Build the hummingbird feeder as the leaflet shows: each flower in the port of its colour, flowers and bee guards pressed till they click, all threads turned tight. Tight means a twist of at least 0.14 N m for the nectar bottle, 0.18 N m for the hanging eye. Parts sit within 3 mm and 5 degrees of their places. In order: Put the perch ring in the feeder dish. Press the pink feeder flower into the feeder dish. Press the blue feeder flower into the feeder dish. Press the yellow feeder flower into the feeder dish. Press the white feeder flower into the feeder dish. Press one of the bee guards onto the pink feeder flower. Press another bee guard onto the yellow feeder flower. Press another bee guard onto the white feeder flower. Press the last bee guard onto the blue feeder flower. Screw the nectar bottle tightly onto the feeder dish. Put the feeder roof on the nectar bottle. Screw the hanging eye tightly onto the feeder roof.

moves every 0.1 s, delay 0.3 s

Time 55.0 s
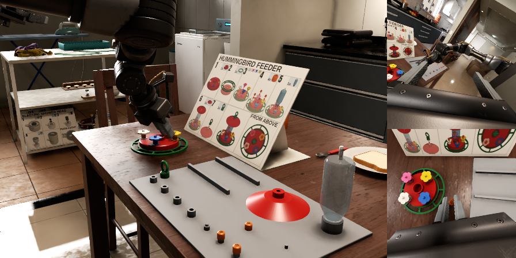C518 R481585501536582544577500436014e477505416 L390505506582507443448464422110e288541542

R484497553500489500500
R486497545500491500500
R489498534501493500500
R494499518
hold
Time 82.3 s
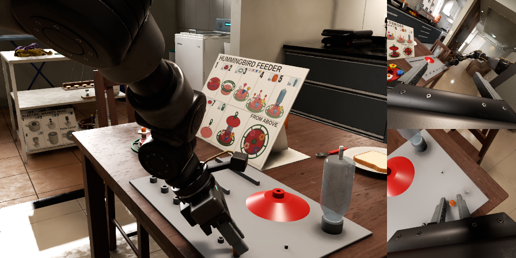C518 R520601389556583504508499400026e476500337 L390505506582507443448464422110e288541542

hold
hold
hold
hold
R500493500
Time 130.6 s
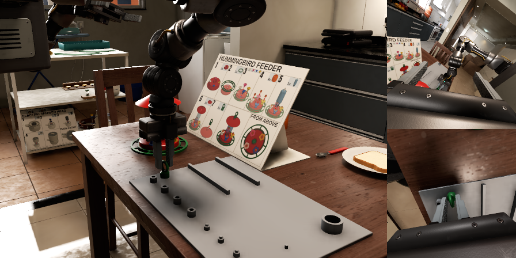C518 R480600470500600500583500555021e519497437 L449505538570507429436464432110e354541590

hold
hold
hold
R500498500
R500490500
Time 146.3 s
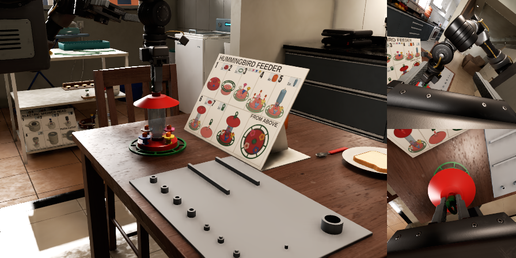C518 R472561526500600500516500401023e497468476 L448505538570507429436464432110e354541590

R501502501500565500500e500501500
R501502500500565500500e498497501
R501502500500564500500
R501502500500565500500e500503501
R501502500500565500500e500502501
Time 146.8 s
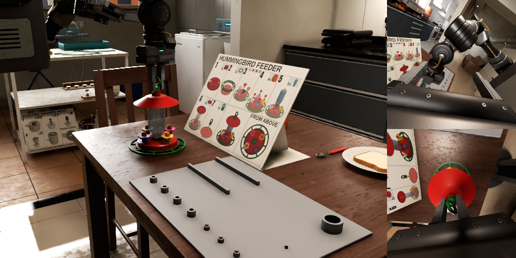C518 R471561526500600500414500449023e497468476 L448505538570507429436464432110e354542590

R501502500500561500500
R500502499500540500500
hold
R501502499500504500500
hold
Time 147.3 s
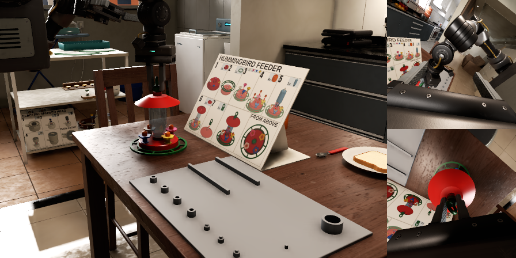C518 R471561526500600501409500541023e497470476 L448505538570507429436464432110e354541590

hold
hold
R501501500
R501500500500499500522
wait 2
R500500500500500500500
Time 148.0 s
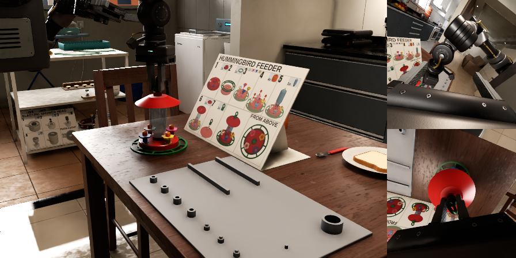C518 R472561526501600501412500548023e497470476 L448505538570507429436464432110e354541590

hold
hold
R500499500500496500500
R500500500500476500500e497492501
R500500500500453500500
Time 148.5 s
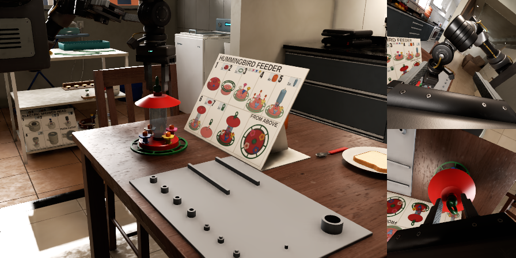C518 R472561526501600500412500547045e497470476 L449505538570507429436464432110e354541590

R500500499500440500500
R500499499500437500500e494486502
R500500499500436500500
R500500500500436500500e491483503
R500500500500435500500
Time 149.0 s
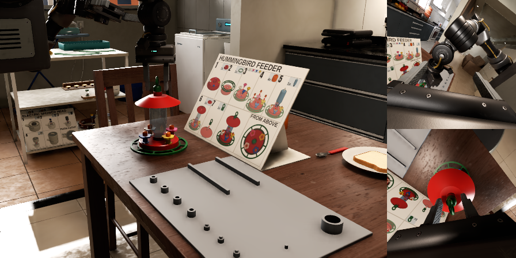C518 R472561526500600501403500476045e496465476 L448505538570507429436464432110e354541590

R500499500500436500500
R500499500500436500500
R500500499500435500500e490485504
R500500499500435500500
R500500500500436500500
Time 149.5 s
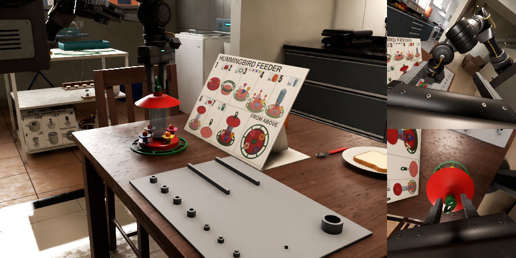C518 R472561526500600500467500406045e492458477 L448505538570507429436464432110e354542591

R500500500500437500500e495494501
R500500500500436500500e499499500
R500500500501436500500
R501499500501436500500e502501499
R500499500500436500500
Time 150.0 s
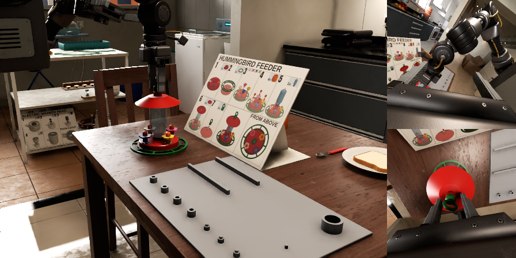C518 R472561526500600500569500428045e488454479 L448505538570507429436464432110e354542590

R500500500500435500500e502502499
R500500500500435500500e501502500
R500500499500436500500e502502499
R500500500500436500500e499499500
R500500500500435500500e498498501
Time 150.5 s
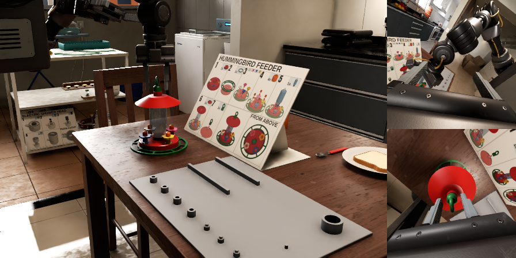C518 R472561526500600500596500528045e488454478 L448505538570507429436464432110e354541590

R500500500500435500500e500500500
R500499500500436500500
R500500500500436500500
R500500500500440500460
R500500499500460500460
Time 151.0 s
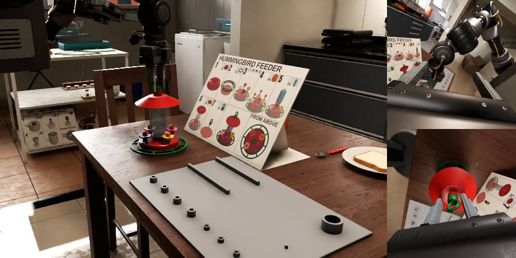C518 R472561526500600500518500598045e488453479 L448505538570507429436464432110e354542590

R500500499500483500460
R500500499500497500461
hold
hold
R500500500499504500500
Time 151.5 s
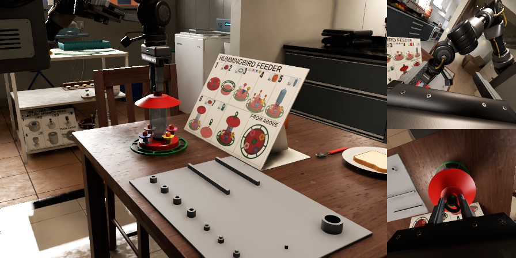C518 R472561526500600501452500588024e485450480 L448505538570507429436464432110e354542590

R500501500499524500500
R500502500499547500500
R500503499500561500500
R501502499500564501500
R501502499499564501500
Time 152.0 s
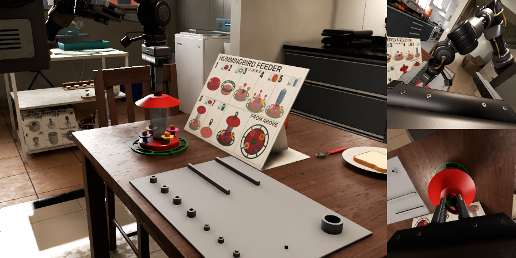C518 R472561527500600501470499596023e486452479 L448505538570507429436464432110e354541590

R500502499499564501500
R500502499499565501500
R500502499500566501500
R499502499500565501500
R499502499500565501500
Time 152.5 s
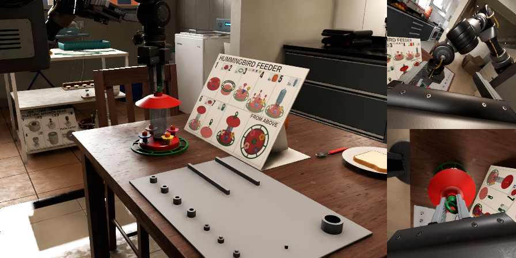C518 R472561527501600501570499571023e492459477 L448505538570507429436464432110e354542590

R499502500500565501500e507515498
R499502500501564501500
R499502500501564501500
R499502500501565501500e504508498
R500502501501566501500e502504499
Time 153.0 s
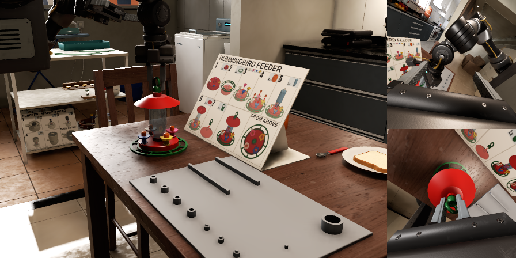C518 R472561526501600500591499459023e496466476 L448505538570507429436464432110e354541590

R499502501501565500500e500500500
R499502501501565500500e502502498
R500502501501565500500e501501499
R501502501501564499500e501501499
R501502501501565499500e500500500
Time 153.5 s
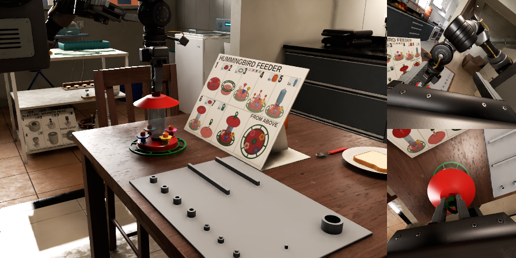C518 R472561526500600499516499401023e496468476 L448505538570507429436464432110e354541590

R501502501501565499500e501500499
R501502501501564499500e500500500
R501502501500564499500e499500501
R501502501500565499500e500503501
R502502501500565499500e499500501
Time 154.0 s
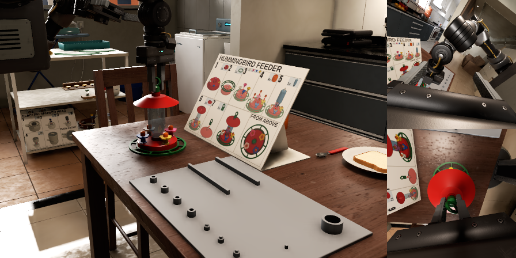C518 R471561526499600500414499449023e497468476 L448505538570507429436464432110e354541590

R501502500500561499500
R501502500500540499500
R501502500499518499500
hold
hold
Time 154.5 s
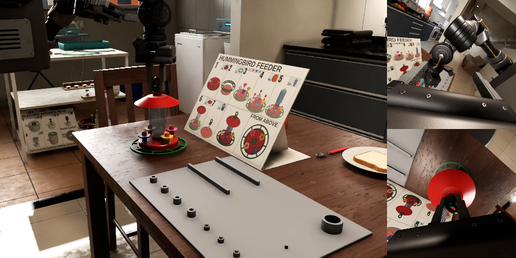C518 R471561526500600501409499541023e497470475 L448505538570507429436464432110e354542591

hold
R501501499
R501500499499500499521
hold
hold
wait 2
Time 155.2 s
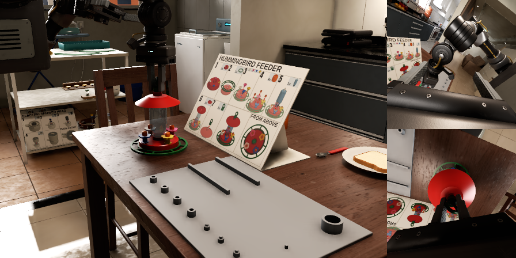C518 R472561526500600501412499548027e497470475 L449505538570507429436464432110e354542591

hold
R500499500500495500500
R500499500500475500500
R500500500500452500500e496488501
R500500500500438500500
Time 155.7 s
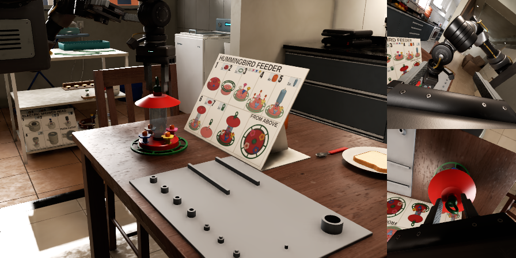C518 R472561526500600500411500546044e497470476 L449505538570507429436464432110e354542591

R500500500500435500500
R500500500500434500500e493484502
R500500500500434500500
R500499500500434500500
R500499499500435500500e491485503
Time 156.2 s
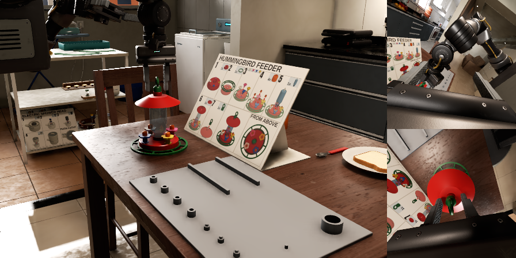C518 R472561526500600500418500443044e494464477 L449505538570507429436464432110e354542591

R500499500500434500500
R500500500500435500500
R500500500500435500500e489485503
R500500499500434500500e494492502
R500500499500434500500
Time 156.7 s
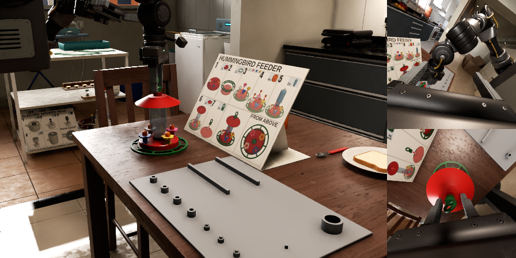C518 R472561526501600500504500400044e490456478 L448505538570507429436464432110e354541590

R500500500500439501460e501500499
R500499500500460500460
R500500500500483500461
hold
R500500500500503500500
